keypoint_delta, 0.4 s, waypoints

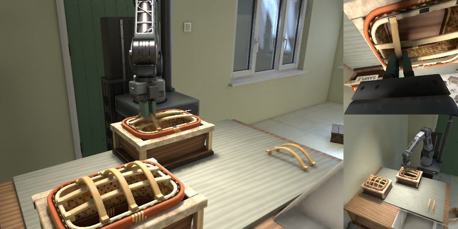R -77 280 837, 2 100 -4, 83 0 56, 13. Base. Camera 455, 0 32 95, 100 0 0

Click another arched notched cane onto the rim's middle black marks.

R501500499487501494509501510 B500500500
